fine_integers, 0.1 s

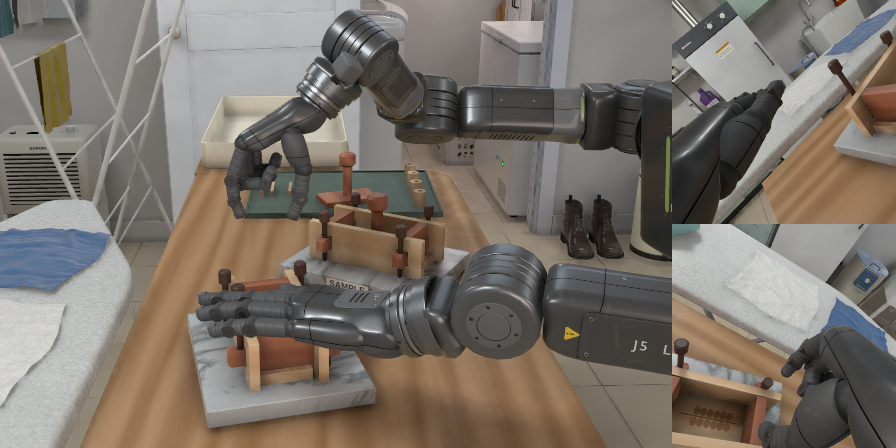R 659 -69 184, 9 17 -98, 97 -22 5, 32, tips 15 15 124, 15 79 125, 6 43 74, -10 40 66, -21 39 60. L 680 196 109, 39 -29 -87, -70 52 -48, 29, tips 55 -104 74, 26 -141 101, 4 -155 100, -17 -145 97, -40 -123 85. Base. Camera 806 837 506, -23 -91 -35, -97 25 0
65890,-6936,18376,-23828,-19114,-2744,3162,1505,1468,12394,1507,7912,12516,608,4349,7431,-977,4001,6586,-2094,3881,5959,67987,19558,10928,-12718,25397,-6544,2924,5532,-10385,7440,2614,-14070,10051,407,-15548,9987,-1736,-14513,9705,-4016,-12268,8525,0,0,0

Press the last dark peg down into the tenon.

63360,-12409,18633,-24103,-19346,-2072,3162,1510,1522,12393,1506,7925,12516,607,4345,7361,-983,3996,6571,-2066,3875,5967,67992,19595,10939,-12716,25396,-6515,2952,5532,-10383,7441,2642,-14346,9686,402,-15551,9983,-1731,-14513,9707,-3993,-12234,8581,-5,4,0
